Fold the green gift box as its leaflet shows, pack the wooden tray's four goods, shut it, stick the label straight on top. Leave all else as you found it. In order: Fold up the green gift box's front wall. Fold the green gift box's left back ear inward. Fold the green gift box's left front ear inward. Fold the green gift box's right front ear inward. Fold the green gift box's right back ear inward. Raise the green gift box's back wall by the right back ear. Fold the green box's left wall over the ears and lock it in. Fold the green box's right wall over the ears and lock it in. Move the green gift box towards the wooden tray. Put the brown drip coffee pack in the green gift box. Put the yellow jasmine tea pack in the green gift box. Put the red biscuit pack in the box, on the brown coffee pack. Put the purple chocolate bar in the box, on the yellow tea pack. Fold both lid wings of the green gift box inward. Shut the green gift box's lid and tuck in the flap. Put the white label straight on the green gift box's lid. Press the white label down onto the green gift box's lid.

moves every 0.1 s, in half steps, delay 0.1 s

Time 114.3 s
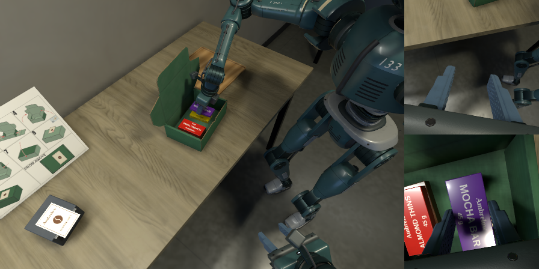C554 R493704431478597513550499587044e533620484 L536656291472568567592500538045e626615268

R500522500
R500508500
hold
hold
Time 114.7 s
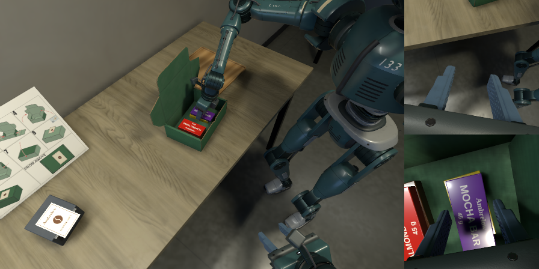C554 R493709431478597513550500587057e533622483 L536656291472568567592500538045e626615268

hold
hold
hold
R500498498
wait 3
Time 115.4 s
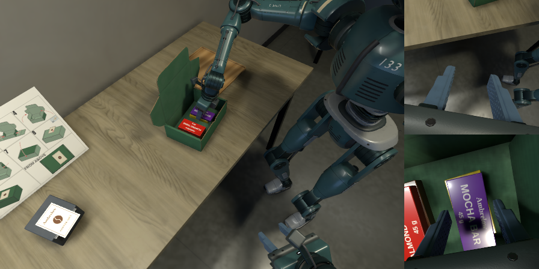C554 R493709430478597513550500587057e533622483 L536656291472568567592500538045e626615268

R500460502
R500420502
R498400498500496502500e507456518
R501410490502490500497
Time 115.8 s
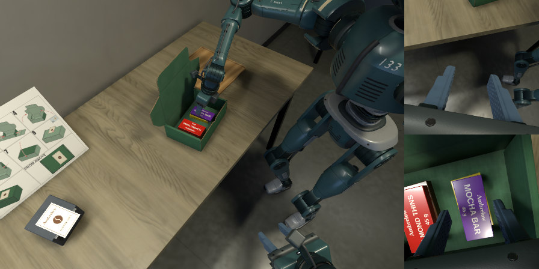C554 R493698430477597512549500587057e534619486 L536656291472568567593501538045e626615268

R504428466502472500500
R510446444502452500500
R510456435502442500497
R510458433500440500500
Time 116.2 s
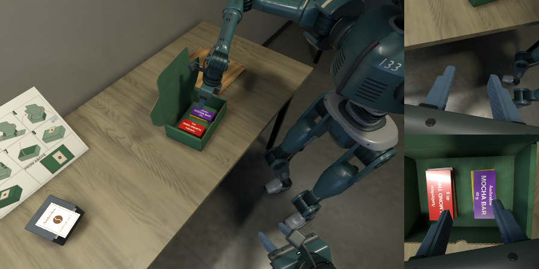C554 R494684422475597507526500597051e534612486 L536656291472568567592500538045e626615268

R510458433500440500497e490478475
R510458433500440500500
R510458435500440500497
R510460439500444500500
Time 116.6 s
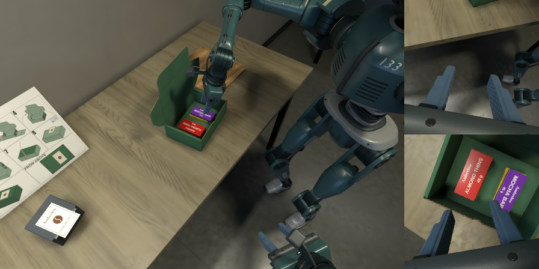C554 R496675408474597496483500599045e531608481 L536656291472568567592501538045e626615268

R505474460500464500500
R501490484
hold
hold
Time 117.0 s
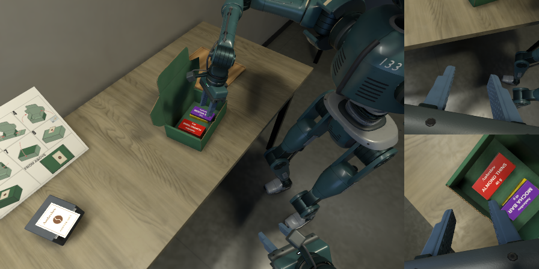C554 R497670401476597490462500593045e530607477 L536656291472568567593500538045e626615268

B500500499
B502502495
B504506486
B508510474
B511513463
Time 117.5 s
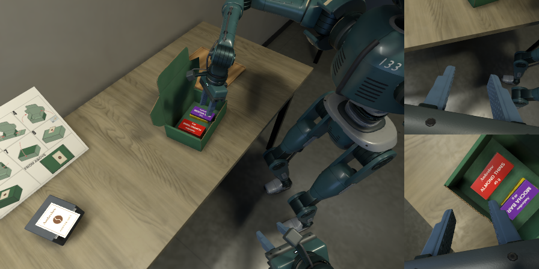C554 R497670402476597490464500593045e531607478 L534656292473568568593501536045e624615267

B514516454
B517520446
B520523438
B522525430
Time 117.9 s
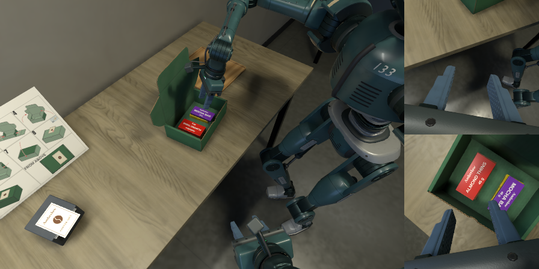C554 R495671412475597494476500597045e539607482 L518656297482568571597501524045e604615262

B523526425
B525527421
B526528419
B526529418
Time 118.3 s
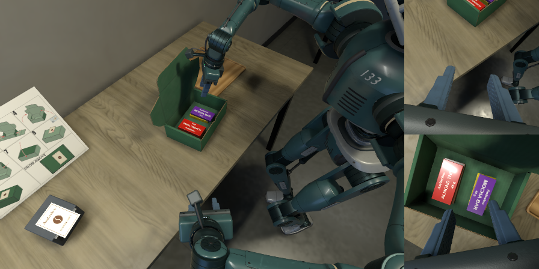C554 R495670428474597499498500600045e553607488 L493656311498568573600500503045e569615259

B526529418
B526528419
B525527422
B523526427
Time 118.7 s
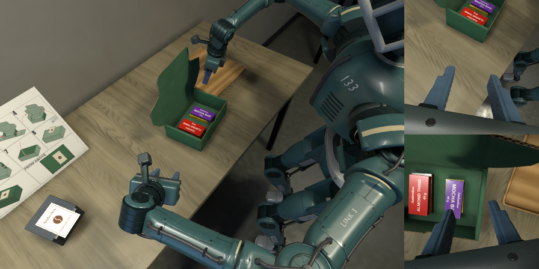C554 R499670446475597505521500598045e570607490 L469656333515568571598500479045e531615263

B521524433
B518521440
B516518448
B513515458
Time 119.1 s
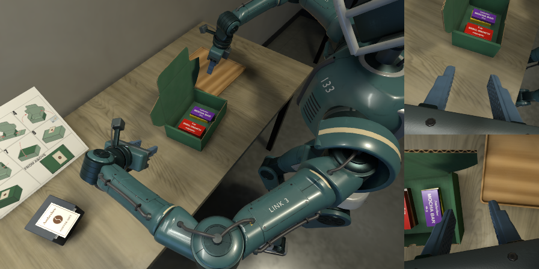C554 R506671460476597510541500591045e584607488 L454656355529568567592500460045e500615275

B510512467
B506508478
B503504489
hold
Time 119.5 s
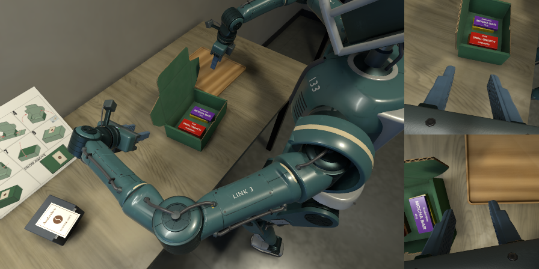C554 R510671466478597513550500587045e591607487 L448656367536568564587500451045e486615283

hold
hold
hold
R500500502500496502500 L500502506502500498500
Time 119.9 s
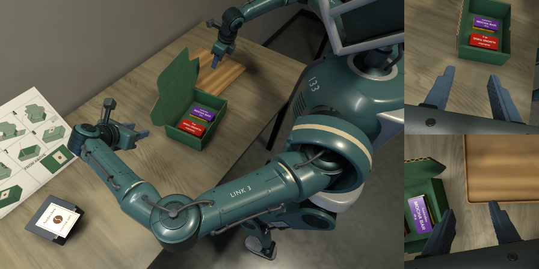C554 R511671466478597513550500587045e591607487 L448656368536568563587501450045e485615283

R497494516497476508500 L492512536518502493500
R492488528493454514500 L486522569531504490500
R492488532493442520500 L490532588510502497500e477536573
R492492524495442522500 L496530588484500507500
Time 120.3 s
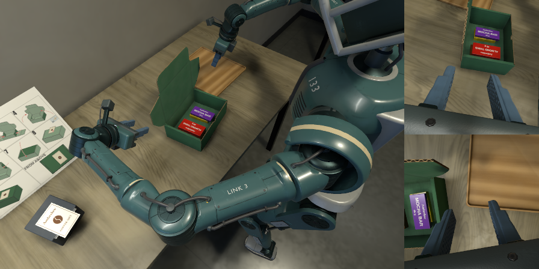C554 R510669469471596506535504594045e596608488 L446658375540559570586503449045e483619288

R497492518498444524500 L504520562477500509500
R495494516500446524500 L506512532486502505500
R495494516501450522500 L501508510
R493494516499454520500
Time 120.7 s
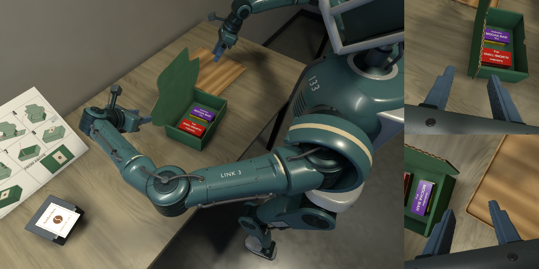C554 R509668474456589489494509599045e606612490 L447663388538568563585500448045e480620301

R493496520499454518500
R491496519499456516500
R489494517497456516500
R485494513497454516500
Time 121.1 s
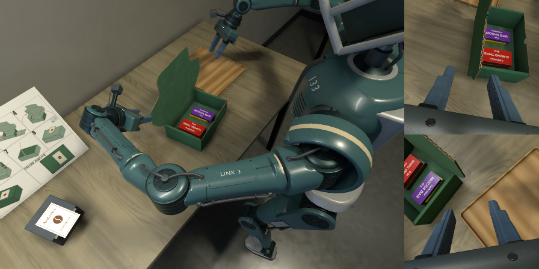C554 R507667477451583472461507592045e608616490 L447663388538568563585500448045e480620301

R481494511495452518500
R476492504493448518500e444514492
R470490494491444517500
R467486484491446517500
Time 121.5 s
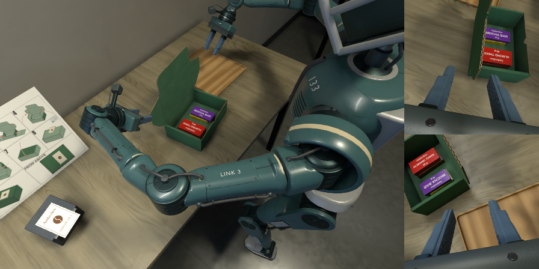C554 R504665480454575452431504573045e601620489 L447663388538568563585500448045e480620301

R477494485493464512500
R490498493498486506500 L502500500
hold
hold
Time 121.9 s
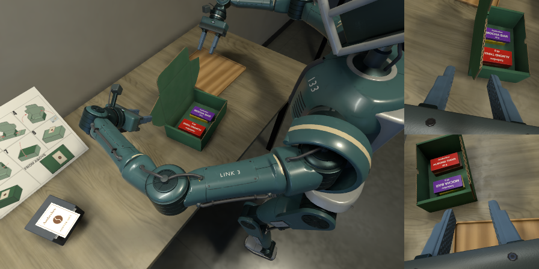C554 R499663477462568437414500552045e589623486 L447663388538568563585500448045e480620301

hold
hold
hold
R500502502
hold
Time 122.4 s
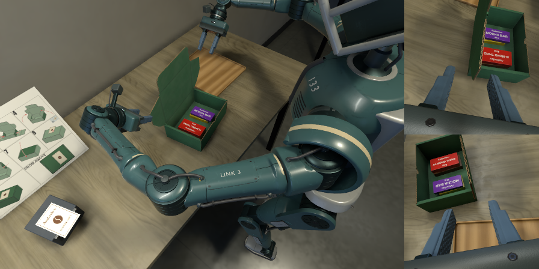C554 R499663477462568438415500552045e590623486 L447663388538568563585500448045e480620301

hold
hold
R485510477500498500500 L510522495500492500500
R473520456500494500500 L520544493500488500490
R466526444500494500500 L524554508500490500500
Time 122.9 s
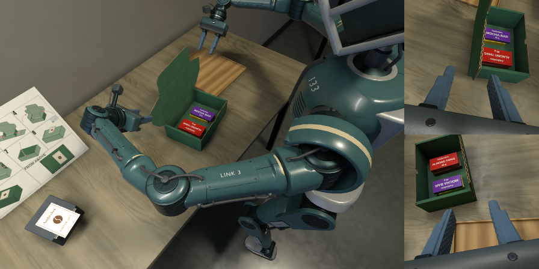C554 R498664476462568438414500552045e589623486 L448664388537568563586500449045e480621300

R467526450500496500489 L522546529500496500484e499512508
R471536454 L520538535
R477542458498500500479e479512489 L514528527500500500486
R480536463e485514489 L507516512
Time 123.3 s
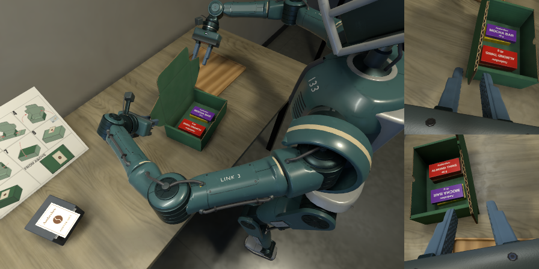C554 R491670465465568436413500549036e582627483 L452674392534568565588500453025e481624299

R486524473e491514491 L502504504
R493514486e494508496
hold
hold
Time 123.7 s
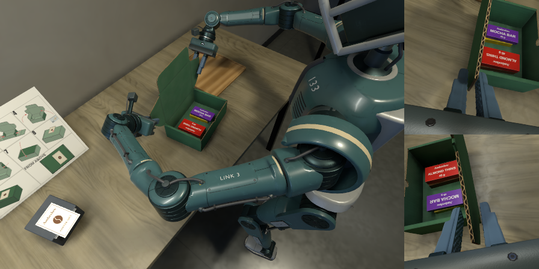C554 R488676460464568436413501549024e580629481 L453677394534568565588500453013e481625300

R500500500502498500488 L498500500500500500488
hold
R500500500500500500500 L500500500
hold
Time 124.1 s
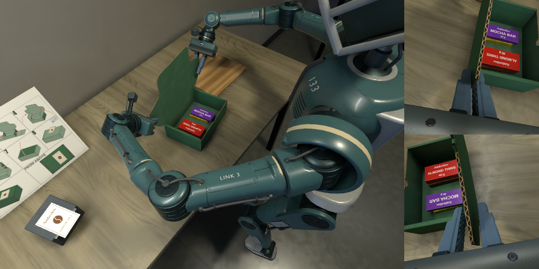C554 R488676459465568436412500548014e579629481 L453677394534568565588500453003e481625300

hold
R500500500500500500488
hold
hold
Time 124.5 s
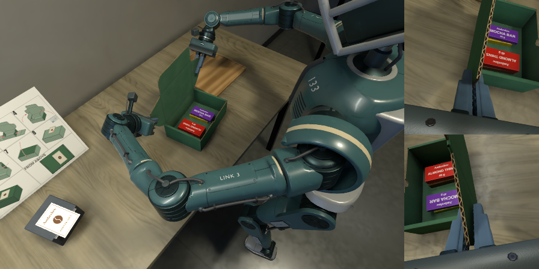C554 R488676460465568436413500549003e580629481 L453677394534568565588500453002e481625300

hold
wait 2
R504500496500518500500 L504500498500482500500
R510500493500536500500 L510500497500464500500
R515498489500544502500 L516500495500454502500
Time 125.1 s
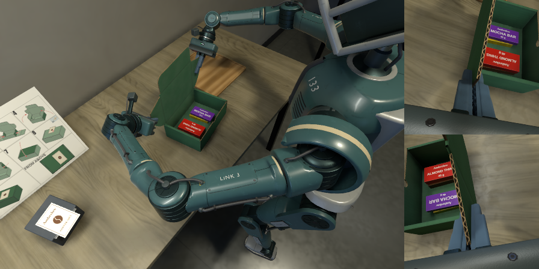C554 R488676460462568438415500553002e582629482 L453677394532568566590500457002e481625298

R513498489500544500500 L514500497500454500500
R509498487498544500500e545472517 L512500499498456500500e508470462
R509498487498544500500 L514500499498456500500e506462476
R507496486500540502500 L514500499500460500500e503456484
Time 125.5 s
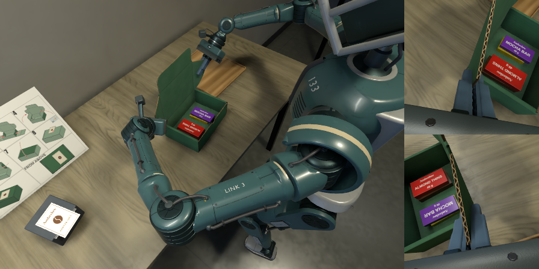C554 R490676458444568453436500577002e594626487 L456677393508568573599500488002e484621287

R507496486500536502500 L514500501500464500500
R505498486500532502500 L512502503500468500500
R505498486498530502500e506490502 L514502503500470500500e498486504
R505498486498530504500e508512501 L514502503500472502500e500520494
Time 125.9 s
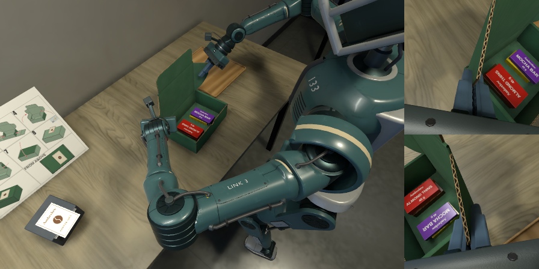C554 R492676455433568471460499591002e598618489 L459677393488567573599501516002e484612285

R503498484500532506500e510532499 L514504503502470502500e503550490
R503500480499536508500e510554497 L516506503504464504500
R501500480499542510500 L516506505506458506500
R501500482499544514500 L516506507506456506500
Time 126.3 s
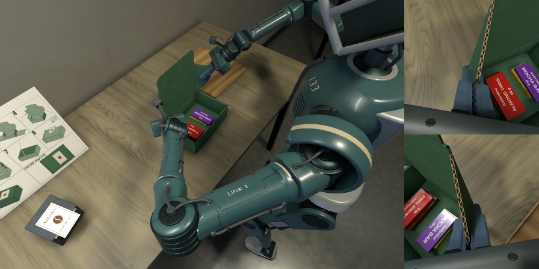C554 R494677452426567489483497598002e600624489 L462677393470566569592502538002e485619282

R499500482499544516500 L516506507507456508500
R499500480499544518500 L516510505509458509500
R501502480497544520500e467554476 L516510505511458509500
R501504480497542522500 L516510505511458511500
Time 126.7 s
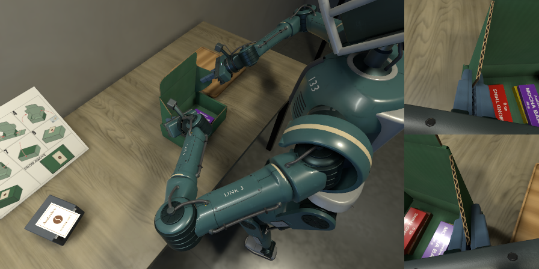C554 R495678449422560516516494599002e596636485 L466677394445559560575503566002e485630288

R501504482496538524500 L516512505513460511500
R501504482496536524500 L516514505515464513500
R503506484496530526500 L514516503513470513500e507546551
R503510486496524526500 L512518501513476515500e509540543
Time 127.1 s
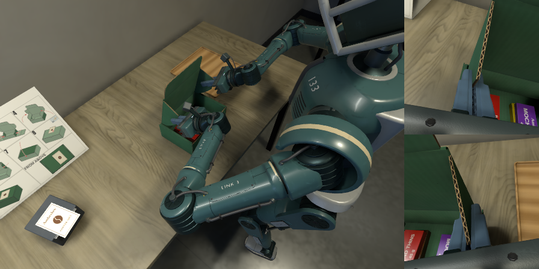C554 R496679445422548540544496590002e588648478 L470679395426547547553500585002e485642299

R505512486500516526500 L510518499513482517500
R507512488502510526500 L510520497513488519500
R509514489504504526500e509524487 L510522495511492521500
R509516491504502526500e509520489 L508522495509496521500
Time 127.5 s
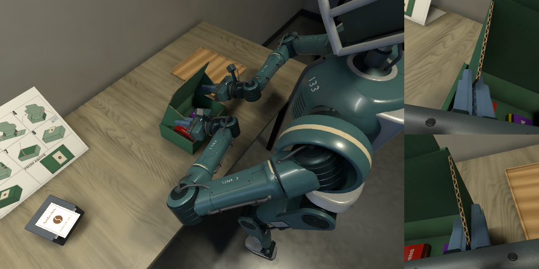C554 R497682443422533553556501583002e586657472 L472681395415533541542495591002e488650305

R509516491504500524500 L506522494509496521500
R508518493504498524500 L506524494509498521500
R506516492503498520500 L504522494505498518500
hold
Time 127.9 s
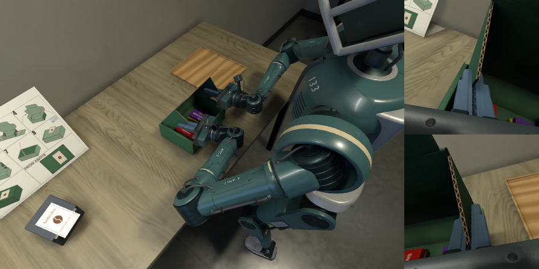C554 R499684442418514556557504582002e587661469 L475684394410514542541492591002e491655306

R500506496
hold
L496508500496498500500
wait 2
R500504498494496500512
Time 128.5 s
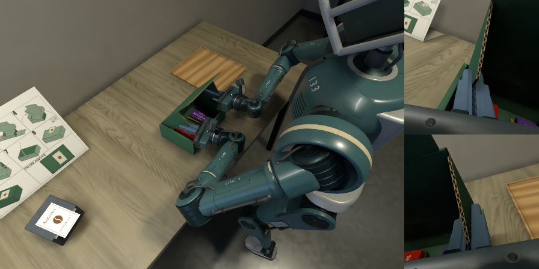C554 R499685441418509557557504582002e587662468 L475685394410510542542492590002e492657306

hold
hold
hold
R508500497500498500507
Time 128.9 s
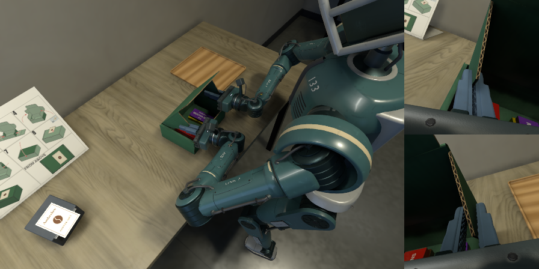C554 R499686441417511555556506583014e588662468 L475686394410511543542492590002e492657306

R521498487500500500500
R540494476
R558488464e514512497
R572488471e524508504
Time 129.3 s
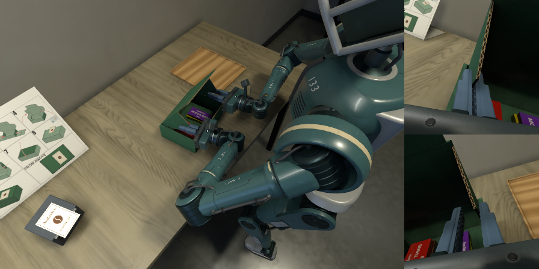C554 R505685437417511555555506583021e590663468 L475686394410511542541493591002e492657307

R574488499e539496517
R570490533500500500500e558478536
R560492558502496496500e573454553
R538490569505486484500e578428563
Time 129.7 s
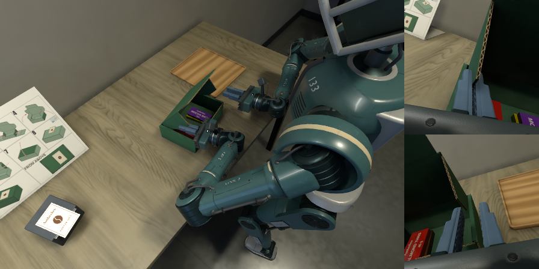C554 R520682438417512554555506583021e598662472 L475686394410511542541493591002e492657307

R510486567508474468500e574402565
R488484559511464457500e566386558
R479482553513460451500
R475480545513460451505
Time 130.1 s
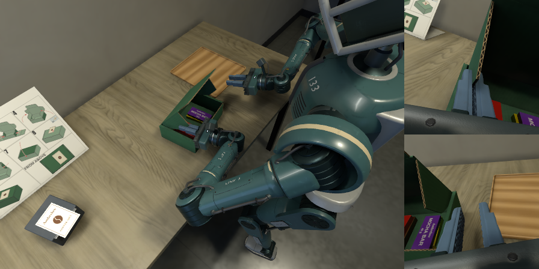C554 R522679452413530538537489592021e613643485 L475686394410511542541493591002e492657307

R476474533513460453500
R477468523511462455508
R479464509511464457500
R478458501511466457510
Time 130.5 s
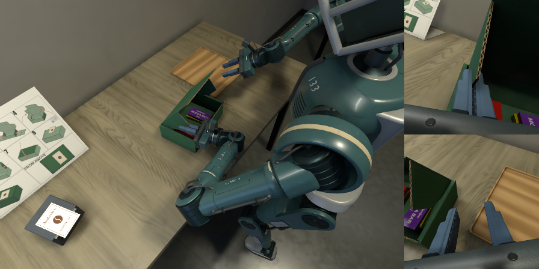C554 R517673459420557518505476597034e620624490 L475686394410511542541493591002e492657307

R478454493511464455500
R477448485511464453500
R477442479513462451511
R478440475513460447500
